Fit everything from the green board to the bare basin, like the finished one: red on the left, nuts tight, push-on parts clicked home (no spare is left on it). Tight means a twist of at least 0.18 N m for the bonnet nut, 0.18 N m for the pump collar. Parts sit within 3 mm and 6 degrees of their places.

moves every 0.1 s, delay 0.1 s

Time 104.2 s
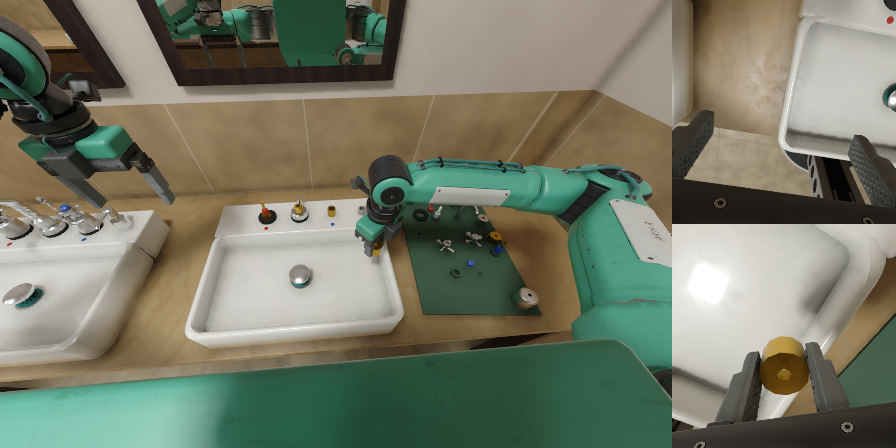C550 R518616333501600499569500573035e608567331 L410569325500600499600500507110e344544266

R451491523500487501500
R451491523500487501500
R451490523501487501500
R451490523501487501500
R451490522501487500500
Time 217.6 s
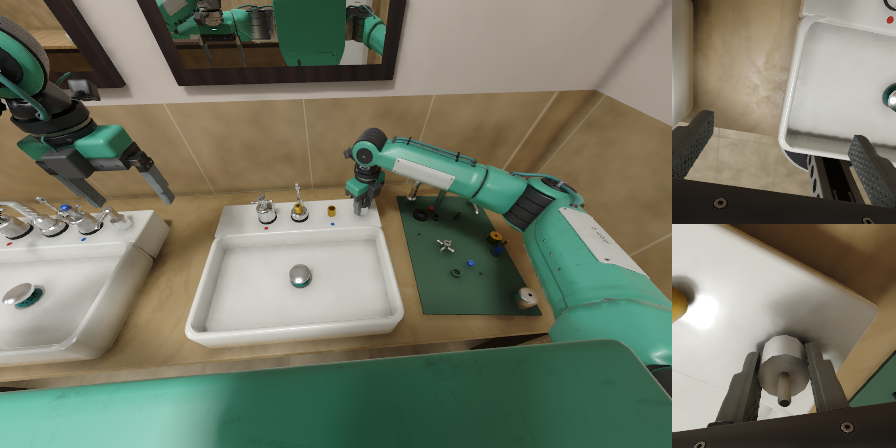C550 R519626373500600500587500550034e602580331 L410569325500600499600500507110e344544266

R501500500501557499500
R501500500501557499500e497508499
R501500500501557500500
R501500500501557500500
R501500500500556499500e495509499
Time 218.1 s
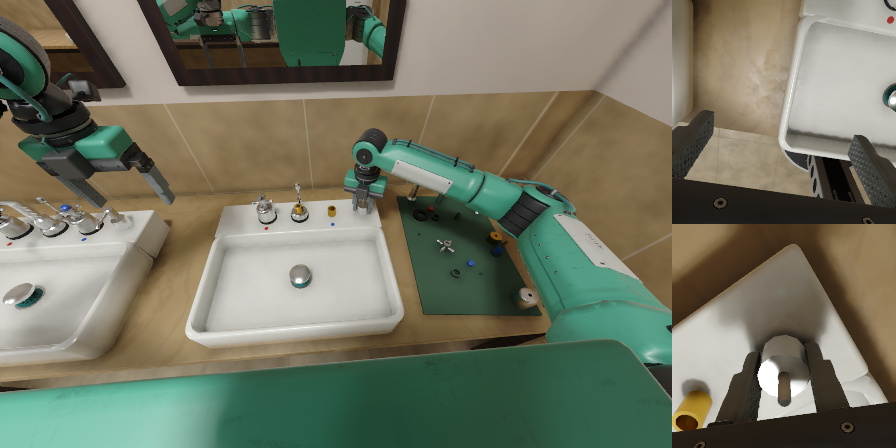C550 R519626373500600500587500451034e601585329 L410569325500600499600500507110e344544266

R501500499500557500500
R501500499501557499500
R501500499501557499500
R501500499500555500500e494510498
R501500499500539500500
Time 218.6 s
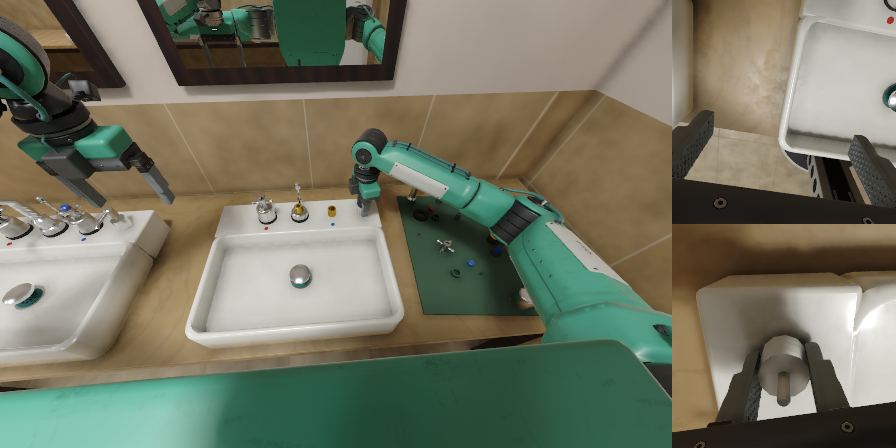C550 R519626373500600500503500400034e599590328 L410569325500600499600500507110e344544266

R501500499500517500500
hold
hold
R501500499500500500510
R501500499500500500508
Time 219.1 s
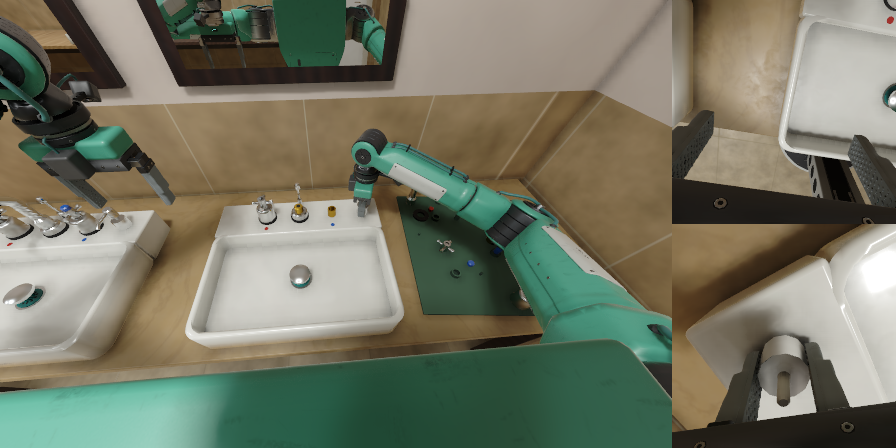C550 R519627373500600500478500402034e599591328 L410569325500600499600500507110e344544266

hold
hold
R501499499501498500500
R501499499500481500500
R501499499500459500500
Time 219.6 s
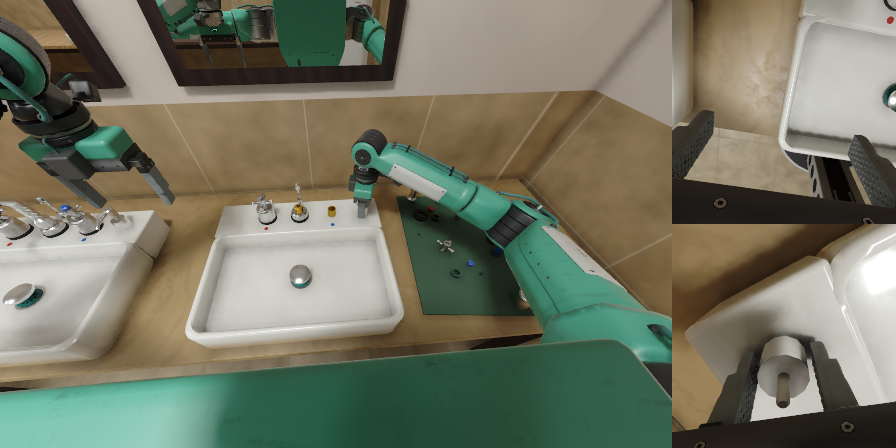C550 R519627373501600500488500401042e599591328 L410569325500600499600500507110e344544266

R501499500500447501500
R500499499499443501500e504487504
R501499499499443500500
R501498499500442500500
R501499499500442500500
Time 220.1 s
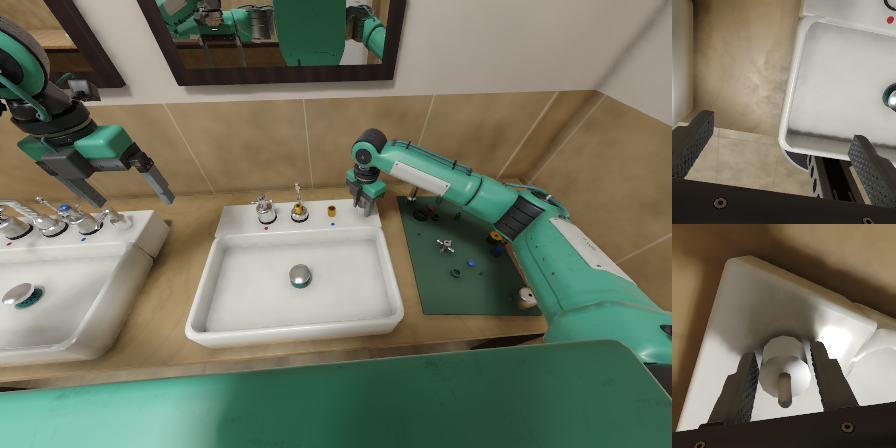C550 R519626373500600500577500436042e601585329 L410569325500600499600500507110e344544266

R501499499500443500500e502489503
R501499499499444500500
R501499499499444500500
R500499499499443501500
R501499499500443501500e501491502
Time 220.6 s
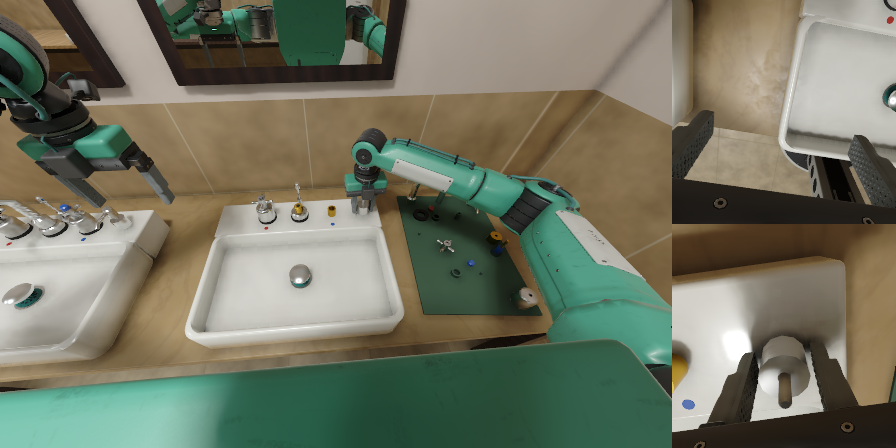C550 R519626373500600500595500532042e602580330 L410569325500600499600500507110e344544266

R501499500500442500500
R501499499500444500500
R500499499500444500500
R501499499500444500500e501491502
R501499499500443500500
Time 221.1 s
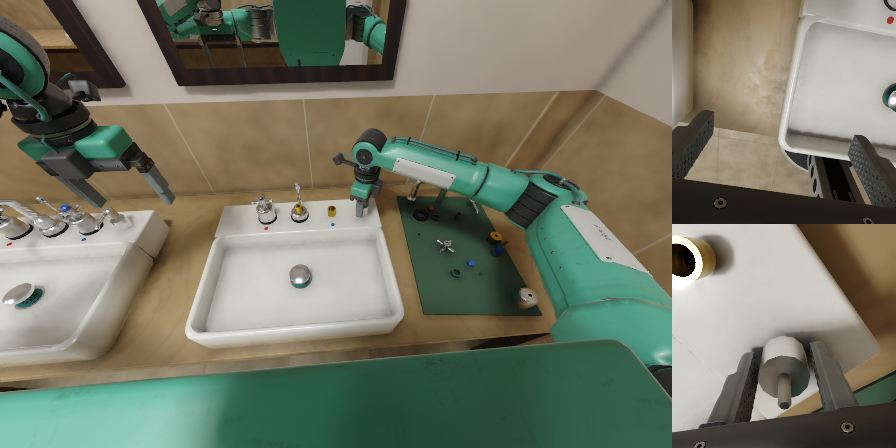C550 R519627373500600500521500598042e603576331 L410569325500600499600500507110e344544266

R501499499500442500500
R501499499500443500500
R501499499500443500500e499492502
R501499499500443500500
R501499500500443500500
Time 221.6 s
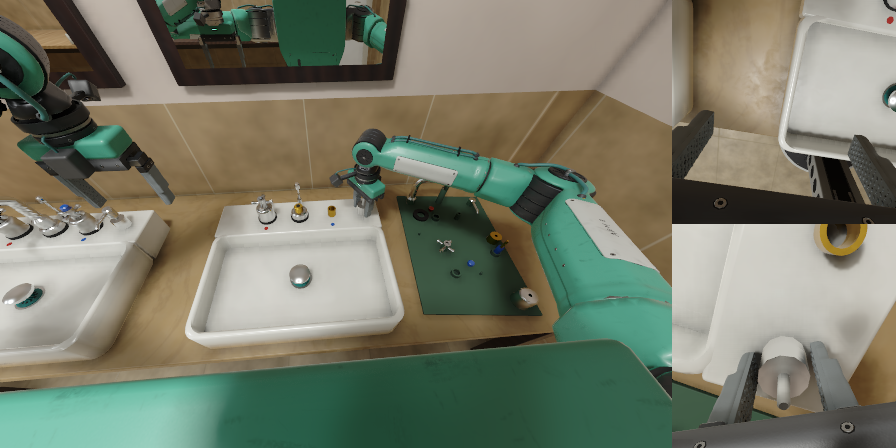C550 R519627373500600500426500568042e604572332 L410569325500600499600500507110e344544266

R501500499499443500500
R501499499499443500500
R501499499500443500500e499493502
R501499499500444500500
R501499499500443500500
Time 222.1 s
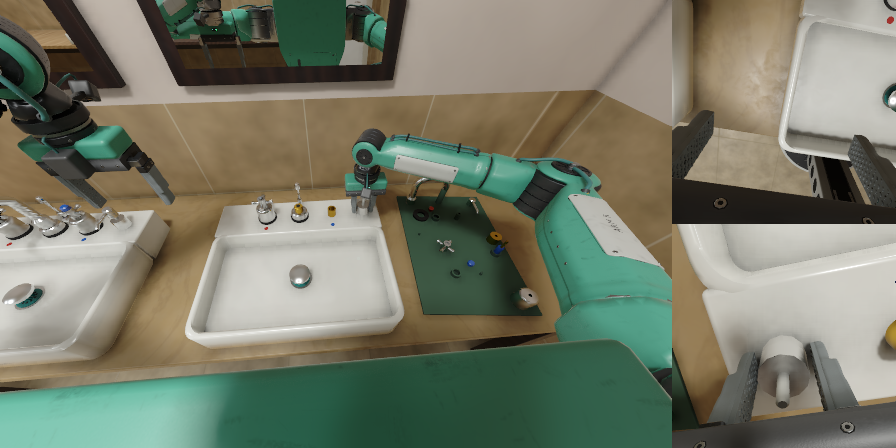C550 R519626373501600500404501473042e604569332 L410569325500600499600500507110e344544266

R500499499500444501500
R501499499500462501500
R501499499500483500500
hold
R500499499500500500489
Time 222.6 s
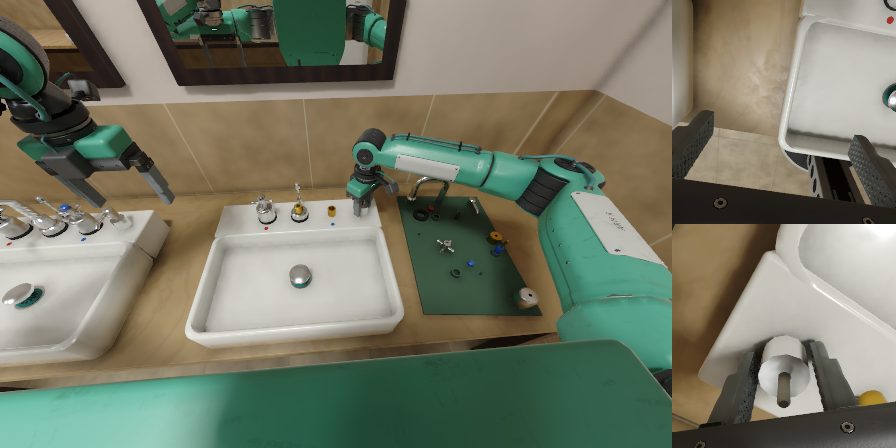C550 R519626373500600500433500426042e604568333 L410569325500600499600500507110e344544266

hold
R501499499
hold
R501499499500502500500
R501499499500519500500e498499501
R501499499500540500500
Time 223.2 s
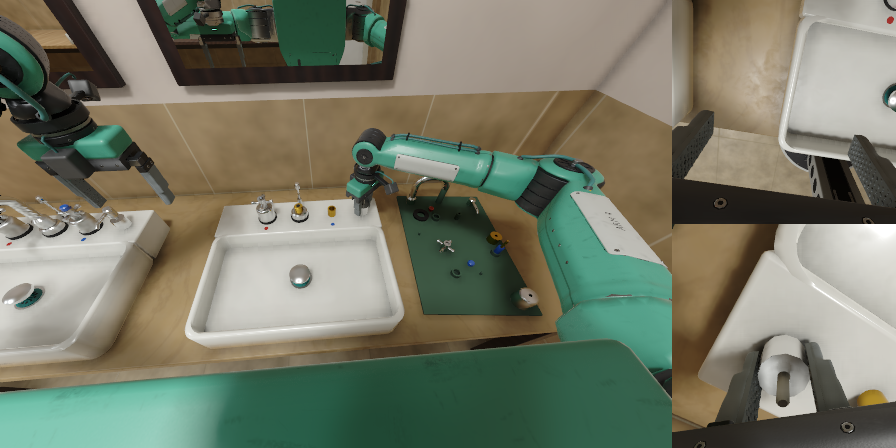C550 R519626373500600500426500433035e604568333 L410569325500600499600500507110e344544266

R501499499500553500500
R501499499501557500500
R501499499501558500500e499503500
R501499499501558500500
R501499499500557500500
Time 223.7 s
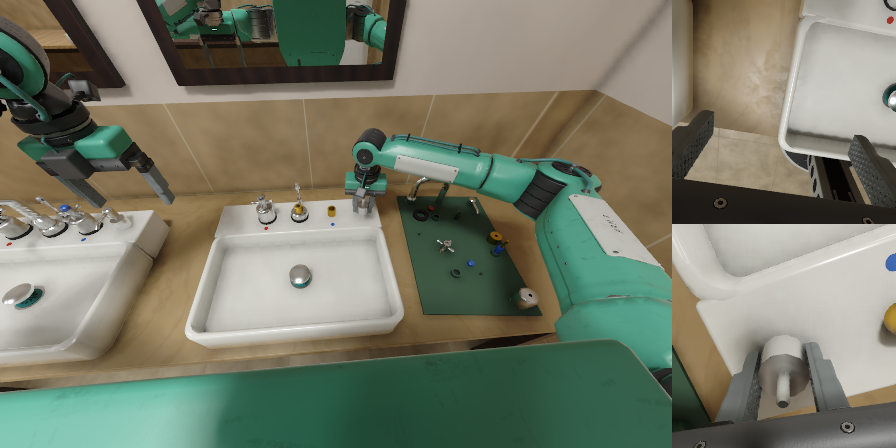C550 R519626373500600500403500526035e604570332 L410569325500600499600500507110e344544266

R501499499500558500500
R500499499500557500500
R500499499500557500500e497506500
R500499499501557500500
R500499499501557499500
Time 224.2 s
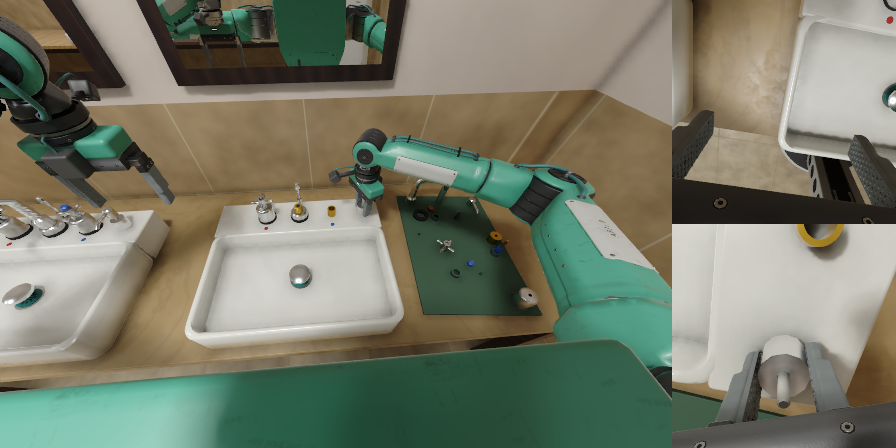C550 R519627373500600500473500596035e603574331 L410569325500600499600500507110e344544266

R500499499500558500500e497506500
R500499499500557500500
R500500500500558500500
R500500500501557500500
R500500500501557500500e498507499
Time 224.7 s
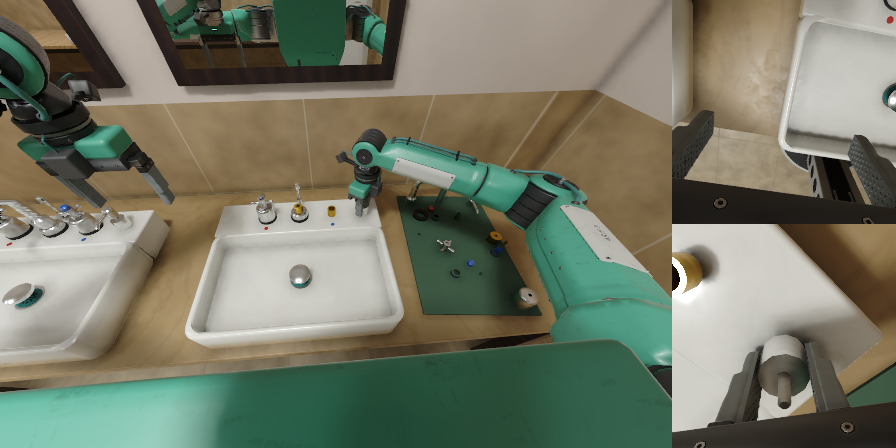C550 R519627373500600500569500572034e602578331 L410569325500600499600500507110e344544266

R500500500501557500500
R500500500501558500500
R500500500501556500500
R501500500501538500500
R501500500501517500500
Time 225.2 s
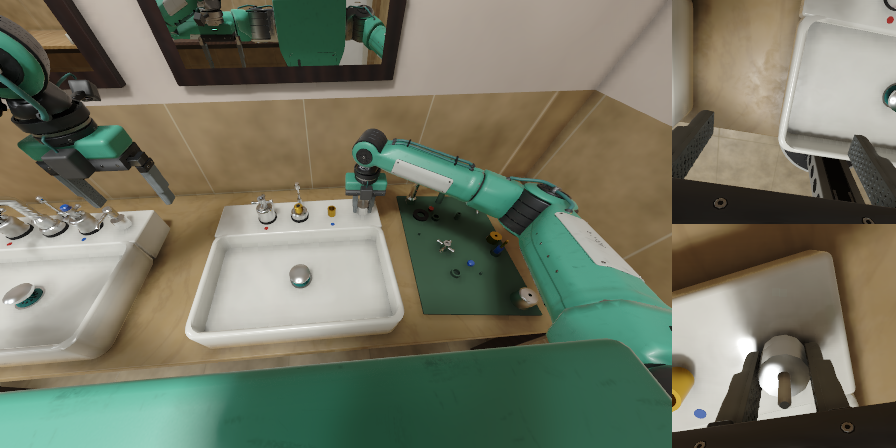C550 R519627373500600499599500487034e602582330 L410569325500600499600500507110e344544266

hold
hold
R501500500501504499492
R501500500501507499500
R501500500500509499500
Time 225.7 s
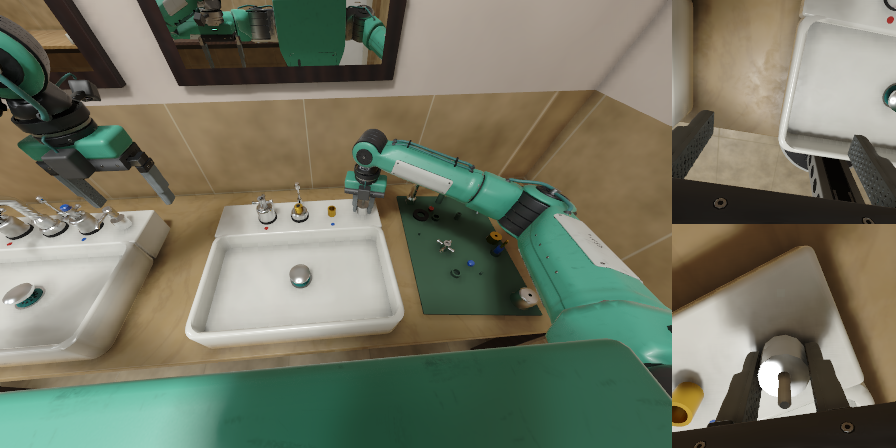C550 R519627373500600500598500478034e602583330 L410569325500600499600500507110e344544266

R501500500500509499504
R501500500500509499500e499498501
R501500500500509499500
R501500500500509499500
R501500500500510499500
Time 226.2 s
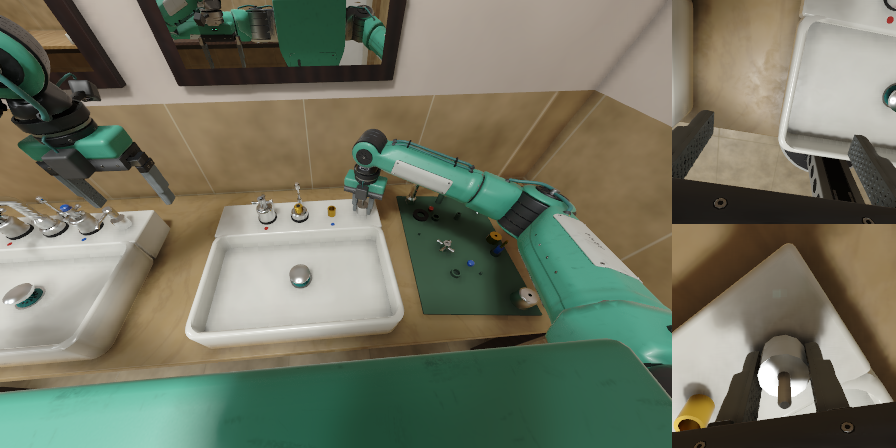C550 R519627373500600500593500462034e602583330 L410569325500600499600500507110e344544266

R501500500500510499500
R501500500500510499500
R501500500500510499500
R501500500500509499500
R501500500500507499500
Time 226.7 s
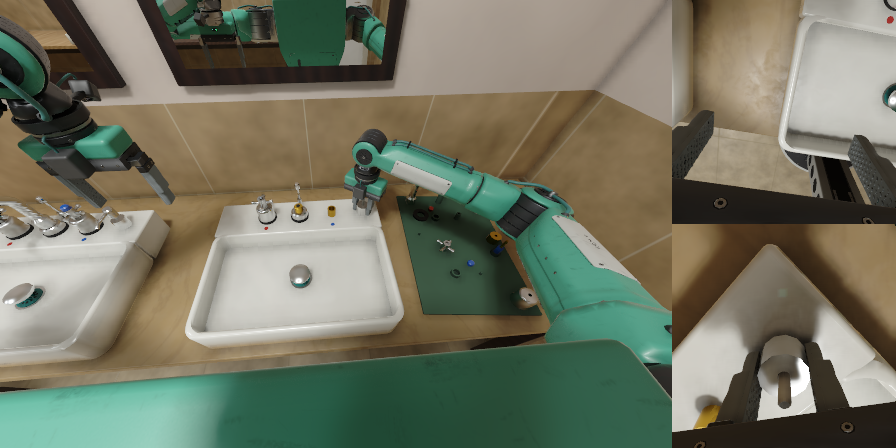C550 R519627373500600500585500447034e601584330 L410569325500600499600500507110e344544266

R501499500501505499500
R501499500501505499500
R501499499500499500500
hold
hold
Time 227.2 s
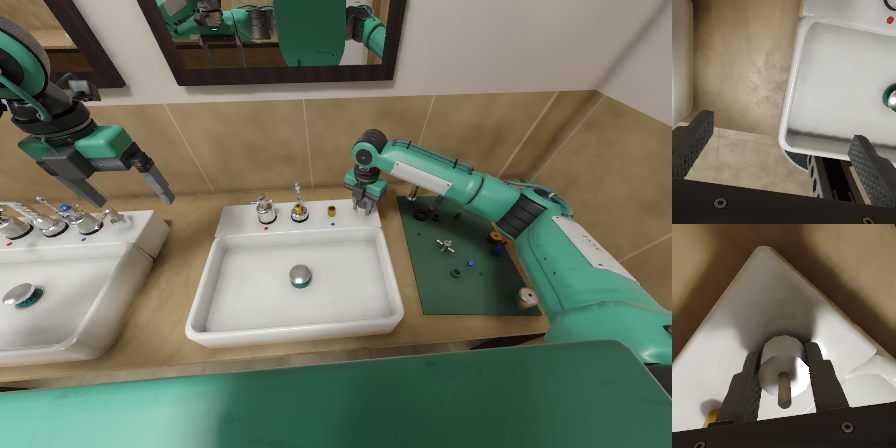C550 R519627373500600500583500444034e601584329 L410569325500600499600500507110e344544266

hold
hold
R501499499500499500516
hold
hold
hold
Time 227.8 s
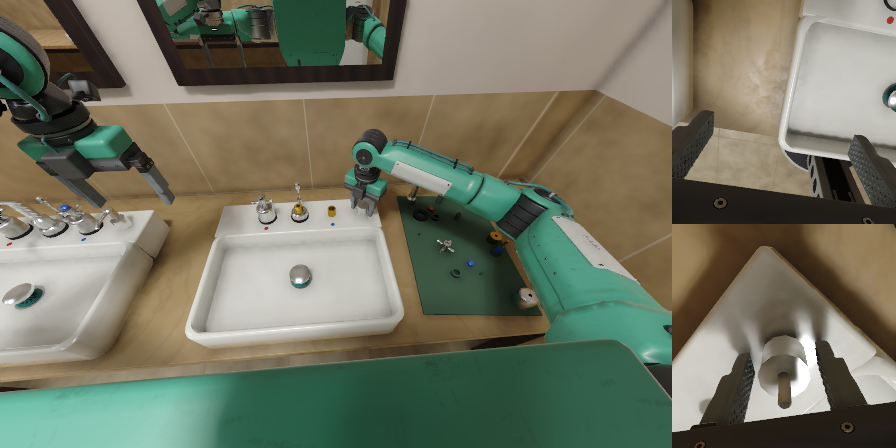C550 R519627373500600500584500445050e601584329 L410569325500600499600500507110e344544266

R500495499
R500487499
R501473499
R502458500e499475508
R511453503500499500500e508465506
R527462507500496500500e518470499
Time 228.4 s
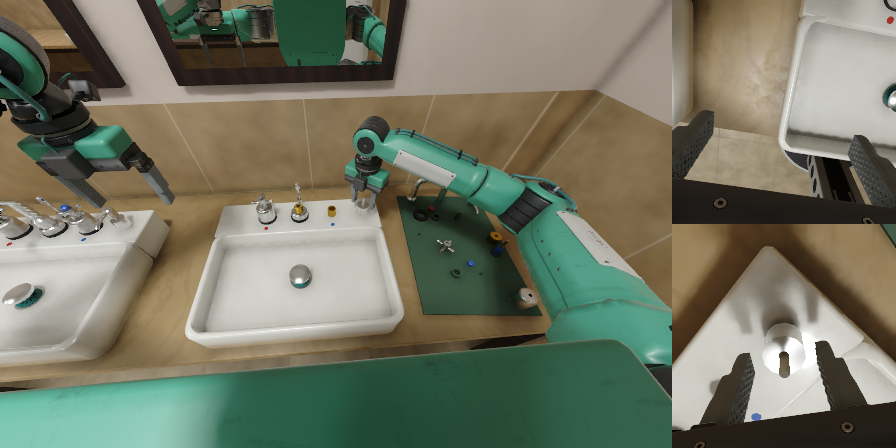C550 R519614373500600500584500445050e603575332 L410569325500600499600500507110e344544266

R542479511499493501490e526483491
R552494515499491501500
R554504516500491500500
R555508515500491500500
R555507515500491500500
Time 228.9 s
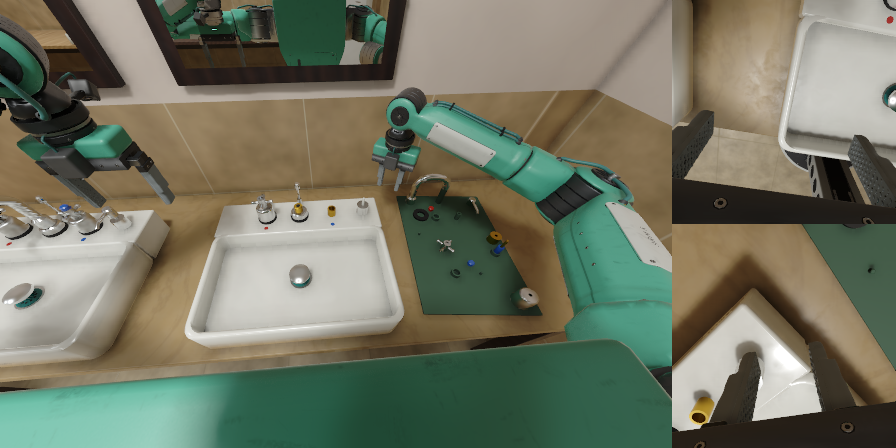C550 R542608381499600499590500457040e618570324 L410569325500600499600500507110e344544266

R555507515500491500500
R554507515500492499500e520495485
R555507516501492499500
R554507516501491500500
R554508515500491500500
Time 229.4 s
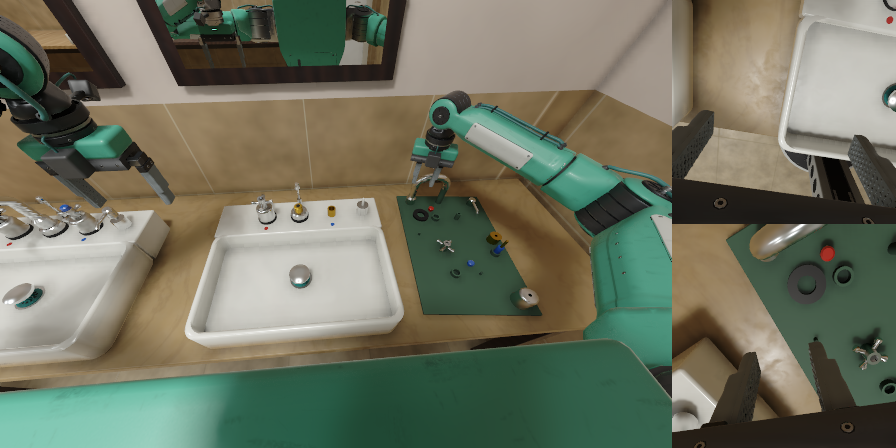C550 R571612390500600500596500472040e629569315 L410569325500600499600500507110e344544266

R553507515500491500500
R554506516500491500500
R554506515501491499500e506496495
R555507515501491499500e504495497
R554507515501491500500
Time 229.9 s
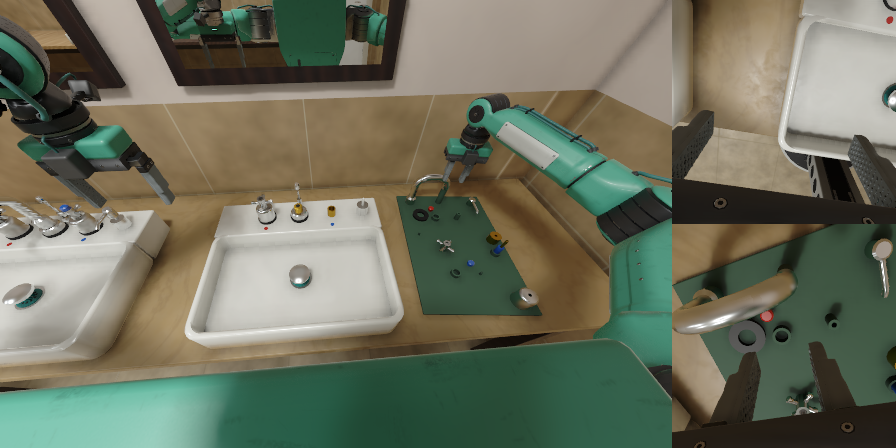C550 R599616399500600499599500488040e634567311 L410569325500600499600500507110e344544266

R552508515500490500500
R550514514500491499500
R543526512500493499500
R530537508500496499500
R515542504
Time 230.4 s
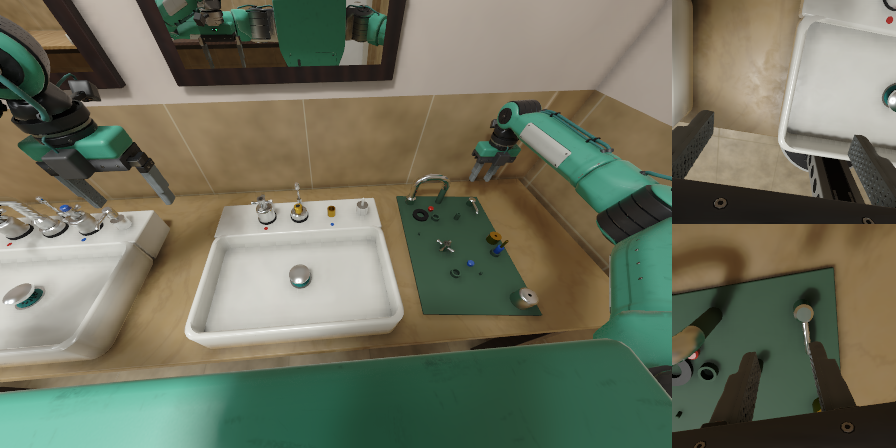C550 R624626407499600499600501503040e630570314 L410569325500600499600500507110e344544266

R503539501
R499528499
R499515498501500500500
R499505498
hold
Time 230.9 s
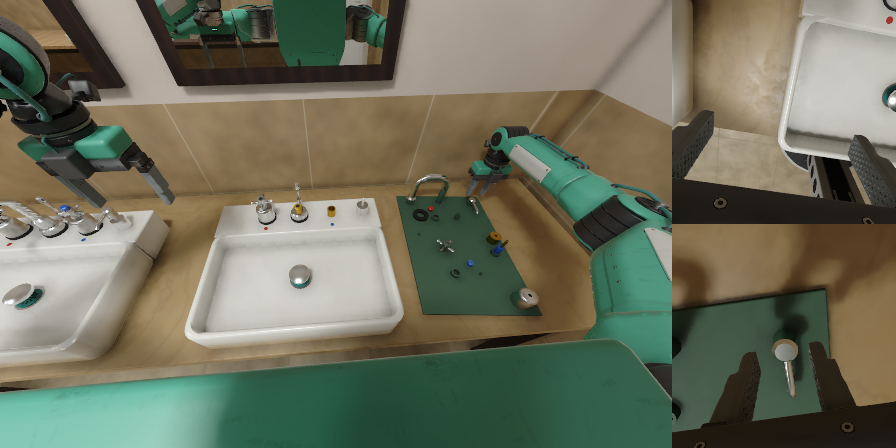C550 R626641407500600499600500504040e629576314 L410569325500600499600500507110e344544266

hold
hold
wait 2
R498498499e498497502
hold
hold
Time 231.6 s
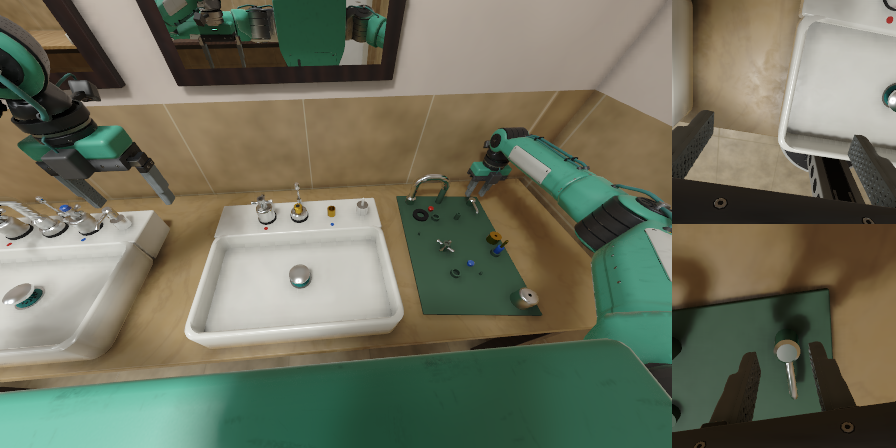C550 R626640407500600500600500504040e629575314 L410569325500600499600500507110e344544266

hold
R501505497
R502510496500501500500
R502516496500502499500
R501518497
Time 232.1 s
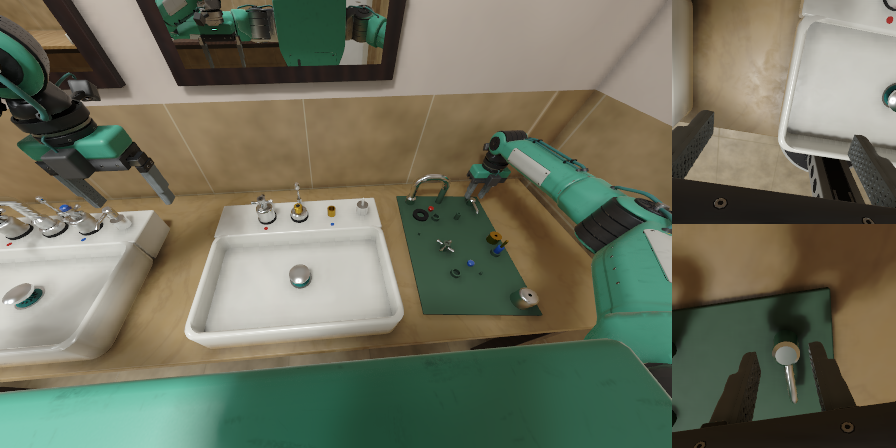C550 R626645406500600499600500502040e629576314 L410569325500600499600500507110e344544266

R500516498
R500511499
hold
hold
hold
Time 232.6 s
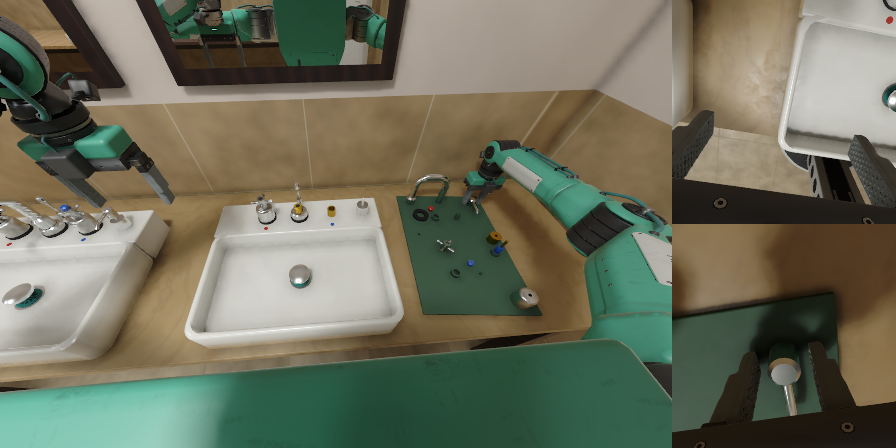C550 R626650406500600499600500502040e628579314 L410569325500600499600500507110e344544266

R500499499500500500460
hold
hold
hold
R499495499
R499488499
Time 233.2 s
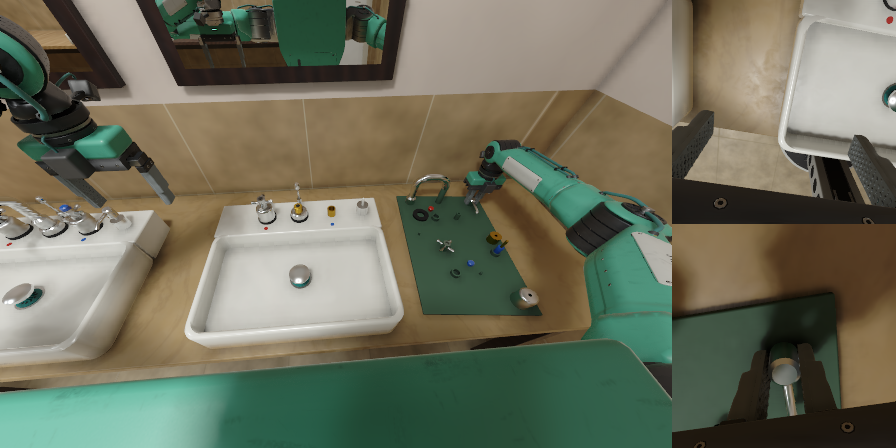C550 R626650406500600499600500502023e627579314 L410569325500600499600500507110e344544266

R500484499
R500484498
R499488498
hold
hold
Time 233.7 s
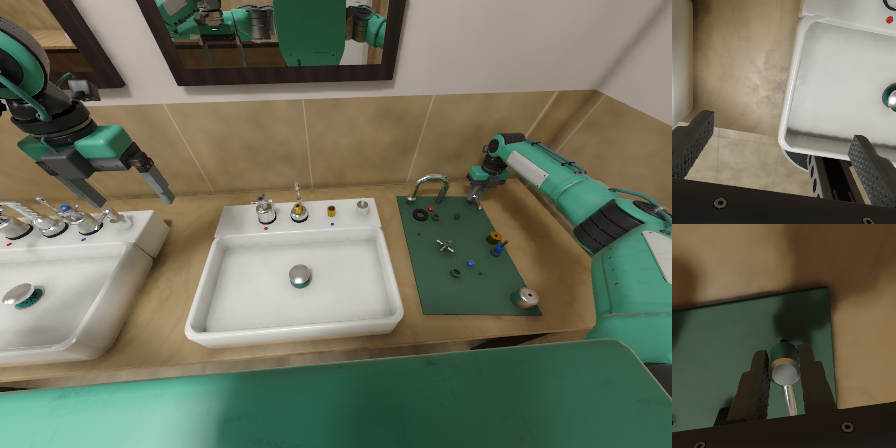C550 R626644406501600499600500502023e629576313 L410569325500600499600500507110e344544266

hold
hold
R500490499
R500479499
R498464499
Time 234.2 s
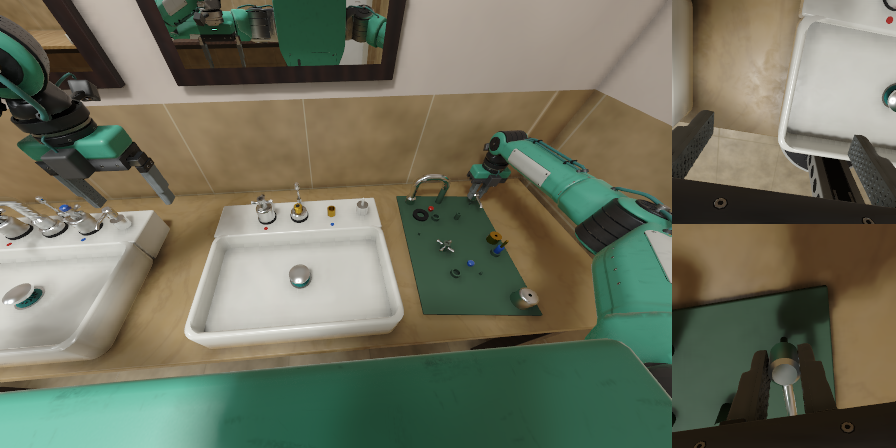C550 R626640406500600499600500502023e630575313 L410569325500600499600500507110e343544266

R493454497e506480498
R480455493
R465465488500499501500
R453477486
R449486485500499501500
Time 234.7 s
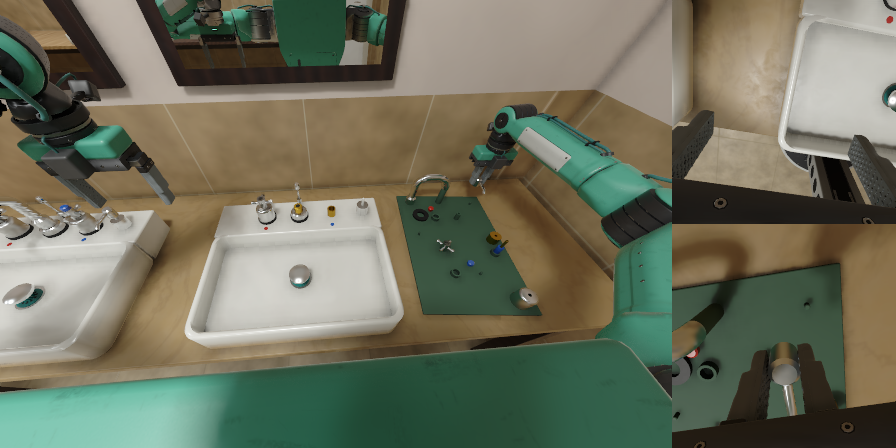C550 R614621402500600500600500503023e634568311 L410569325500600499600500507110e344544266

R446490484500498500500
R447491483e496500504
R447491483499498501500e492499509
R446491483e490500510
R447491484500499501500
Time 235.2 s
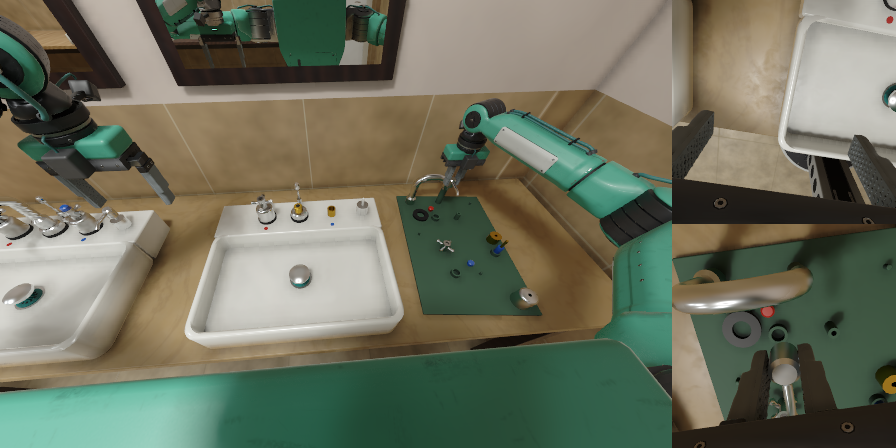C550 R586617394500600500600500506023e632569312 L410569325500600499600500507110e344544266

R447491484500499500500
R447490484500498500500
R446490484
R447490484500499501500e480500517
R447491483500498501500
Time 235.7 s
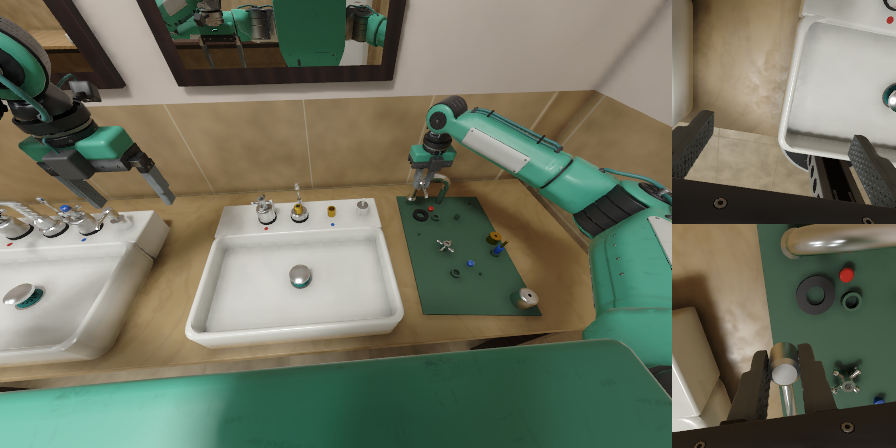C550 R558612385500600500600500508023e624570319 L410569325500600499600500507110e344544266

R448491484500498500500
R447491484
R447490484500499500500
R448491483500498501500e469497519
R452493484e469499517
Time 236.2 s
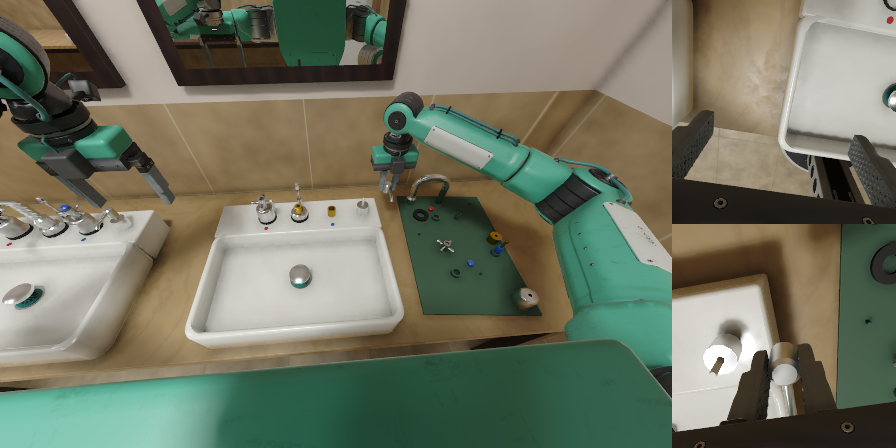C550 R531608377500600500599500511023e610570329 L410569325500600499600500507110e344544266

R459497486500499500500e472500514
R475504491500499500500e481505508
R489508496e491506503
R499507499
hold
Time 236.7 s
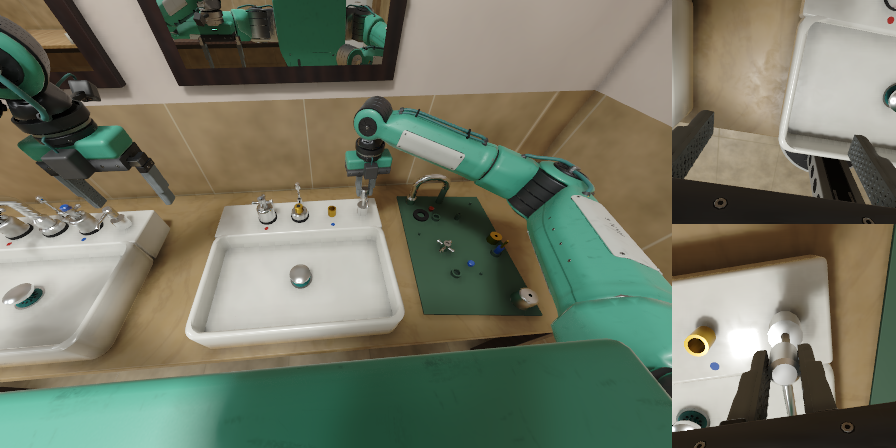C550 R519609373500600500599500512023e602571333 L410569325500600499600500507110e344544266

hold
hold
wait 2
R502499499
R503499499
hold
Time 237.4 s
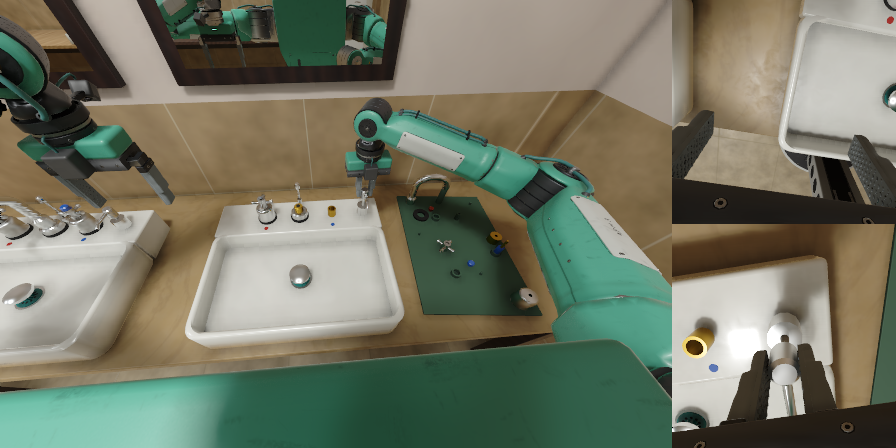C550 R519610373500600500599500512023e602571333 L410569325500600499600500507110e344544266

hold
hold
R500501499
R500502499
R500504499
R501504499
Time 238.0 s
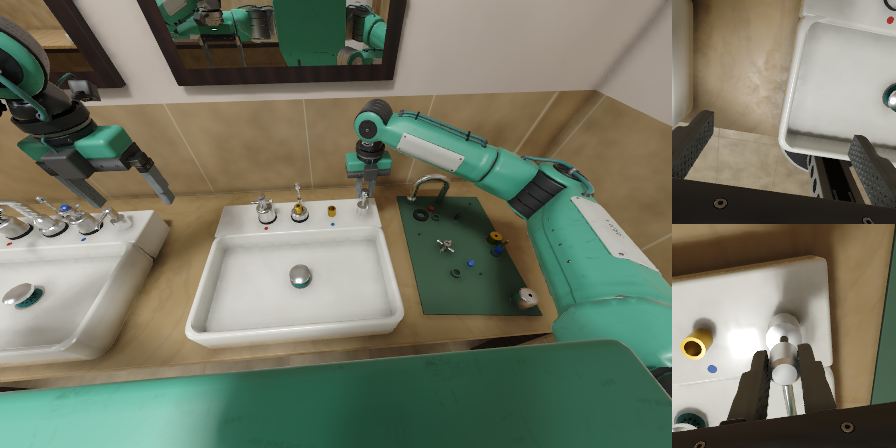C550 R519611373500600500599500512023e602572333 L410569325500600499600500507110e344544266

R501505499
R501505499
R501506499
R501505499
R501505499
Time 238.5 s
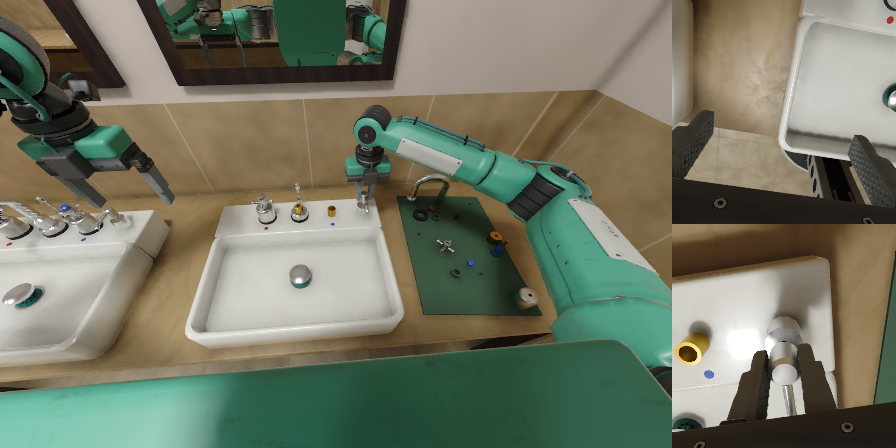C550 R519614373500600500599500512023e602573332 L410569325500600499600500507110e344544266

R501505499
R501504499
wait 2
R501504499
R501506499
R501509499
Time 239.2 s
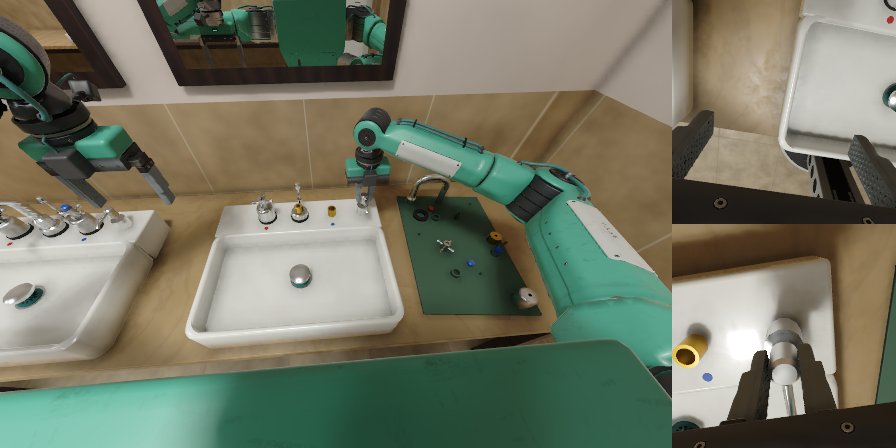C550 R519615374500600500599500512023e602574332 L410569325500600499600500507110e344544266

R501512499
R501513499
R501515499
hold
R501515499
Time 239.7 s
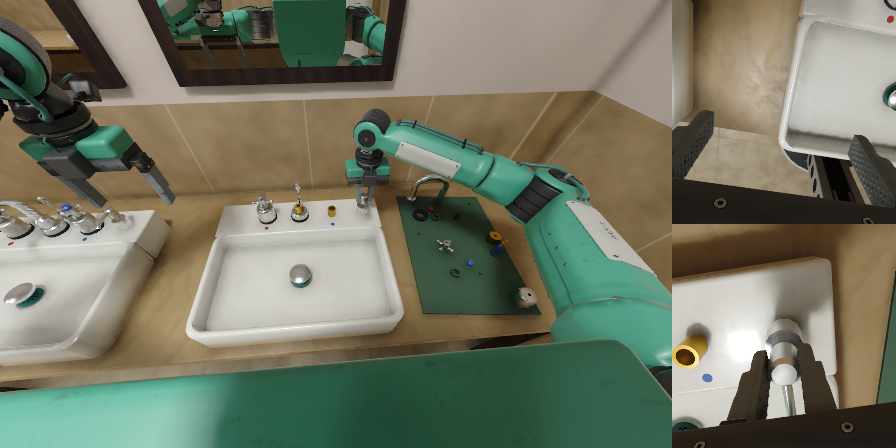C550 R519616374500600501599500512023e602575333 L410569326500600500600500507110e344544267

R501515499
hold
hold
hold
R501502500
R501504499
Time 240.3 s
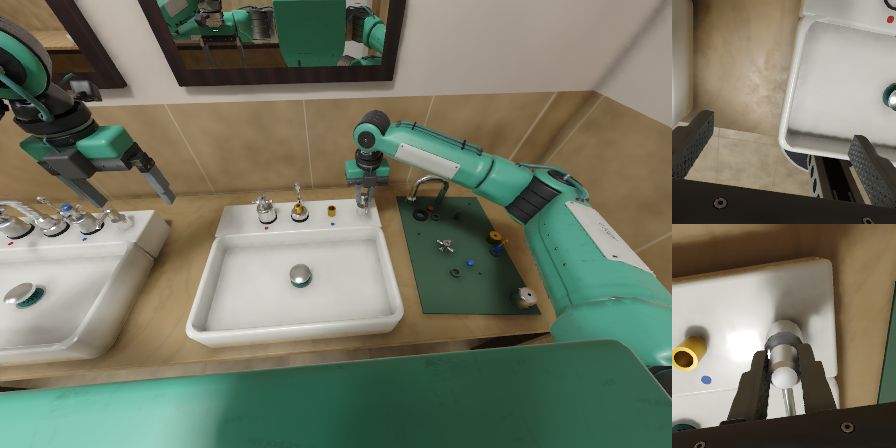C550 R519616374500600501599500512023e602575333 L410569326500600499600500507110e344544267

R501501499
R501497499
R501496499
hold
hold
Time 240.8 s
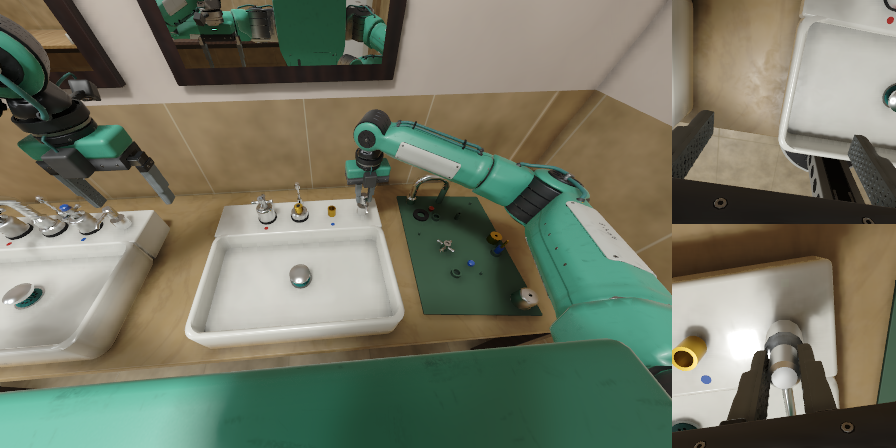C550 R519616373500600500599500512023e602575332 L410569325500600499600500507110e344544266

R501499498
hold
hold
hold
R501499499
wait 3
R501499499500500500515
hold
hold
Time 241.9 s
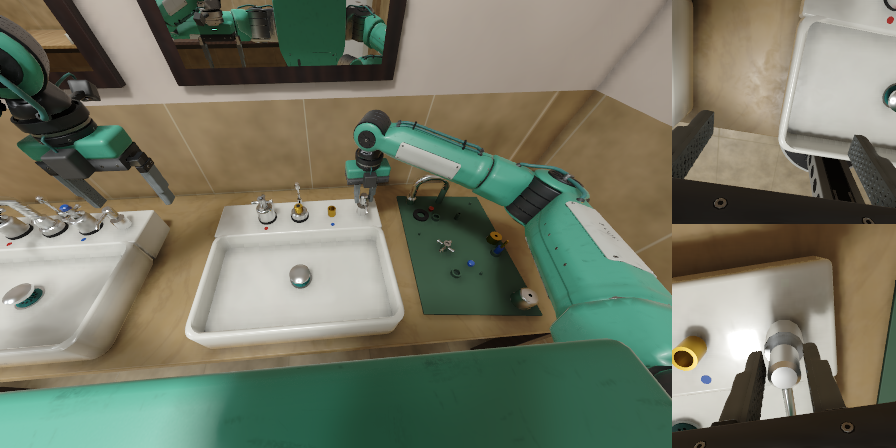C550 R519616373500600500599500512038e602575332 L410569325500600499600500507110e344544266

hold
R501497499
R501489499
R501478499
R505465500e500481504
R510460502500502500500e506467503
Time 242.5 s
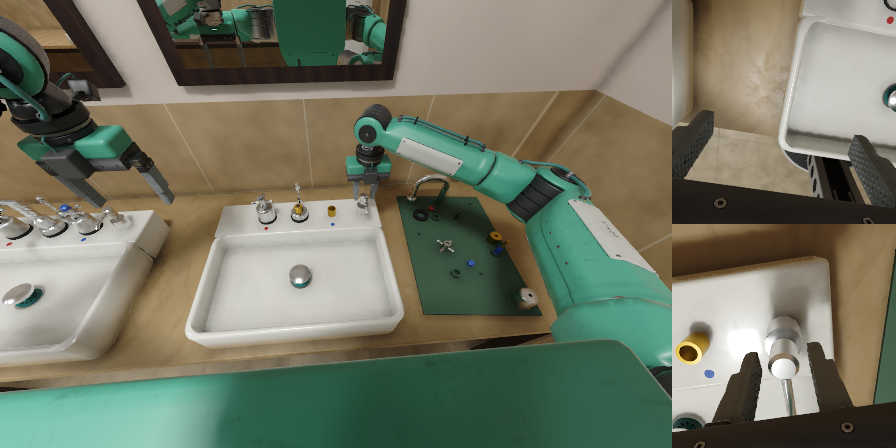C550 R519610373500600500599500512038e603571333 L410569325500600499600500507110e344544266

R520472505500507500500e513473498
R529493506500513500534
R537509508500517500500
R542515511500518500500
R545518512500519500500
